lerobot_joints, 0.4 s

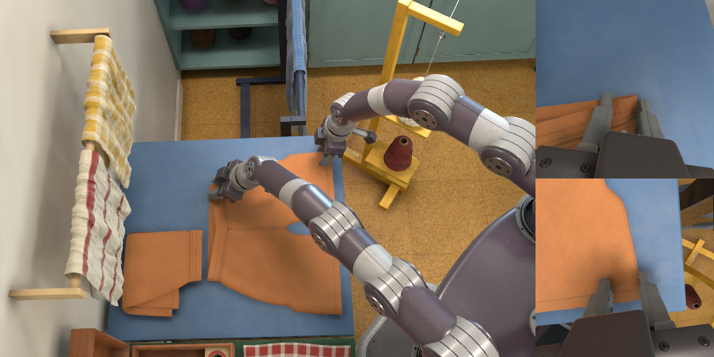R joints -5 65 7 72 19 29 -53, 578 -105 817, 12 17 -98, 67 -74 -5, 34. L joints -10 96 -13 40 137 -32 -114, 736 151 821, 54 28 -80, 41 -91 -4, 31. Torso joints 732. Base. Camera 191 478 2246, 29 -28 -91, -76 -65 -5
{"right_j1.pos": -5.4, "right_j2.pos": 65.5, "right_j3.pos": 6.7, "right_j4.pos": 72.3, "right_j5.pos": 19.5, "right_j6.pos": 28.9, "right_j7.pos": -53.3, "right_grip.pos": 36, "left_j1.pos": -10.1, "left_j2.pos": 96.1, "left_j3.pos": -12.7, "left_j4.pos": 40.4, "left_j5.pos": 136.9, "left_j6.pos": -32.4, "left_j7.pos": -113.9, "left_grip.pos": 32, "t1.pos": 731.6, "forward.pos": 0.0, "left.pos": 0.0, "turn_left.pos": 0.0}

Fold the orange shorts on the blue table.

{"right_j1.pos": -6.3, "right_j2.pos": 64.5, "right_j3.pos": 7.8, "right_j4.pos": 74.0, "right_j5.pos": 21.1, "right_j6.pos": 27.2, "right_j7.pos": -54.0, "right_grip.pos": 24, "left_j1.pos": -9.0, "left_j2.pos": 93.7, "left_j3.pos": -11.6, "left_j4.pos": 44.8, "left_j5.pos": 134.5, "left_j6.pos": -30.1, "left_j7.pos": -111.9, "left_grip.pos": 23, "t1.pos": 731.0, "forward.pos": -0.1, "left.pos": -0.2, "turn_left.pos": 0.0}
